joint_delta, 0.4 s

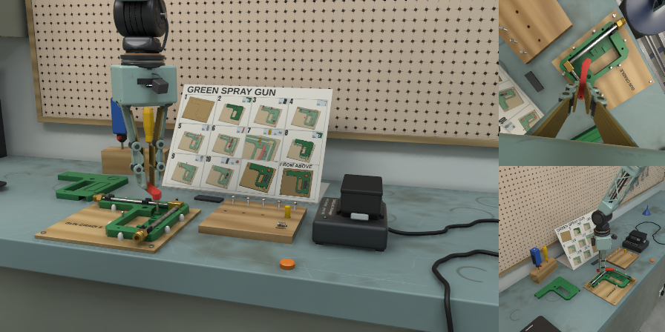R joints -5 46 103 0 31 -40, 809 70 85, 0 0 -100, -71 70 0, 14. Torso joints 164. Camera -65 -394 349, 94 25 -24, 26 -97 1

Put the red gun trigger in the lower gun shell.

R511483538498482669486
